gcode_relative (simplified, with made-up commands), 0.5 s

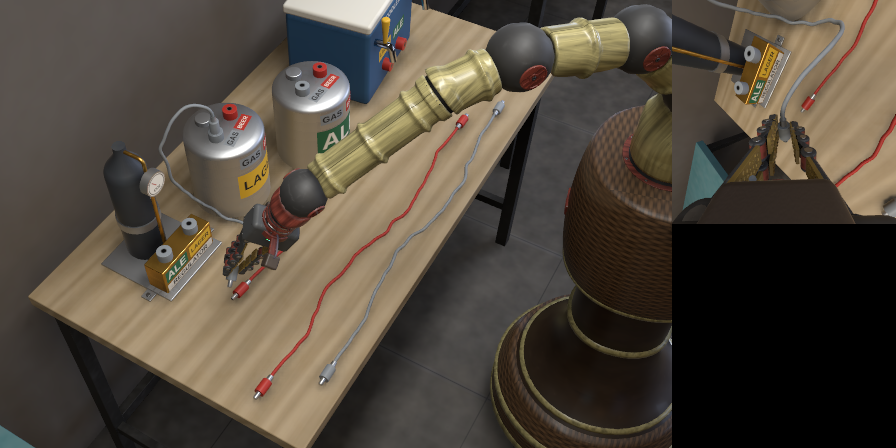R 800 454 144, 51 4 -86, -82 -29 -50, 18. Base. Camera 314 1349 1460, 19 -61 -77, -96 -29 -1

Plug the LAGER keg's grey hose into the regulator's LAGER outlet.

G91 G1 X22.6 Y-32.4 Z18.0 A-22.4 B-5.6 C17.7 S0.5
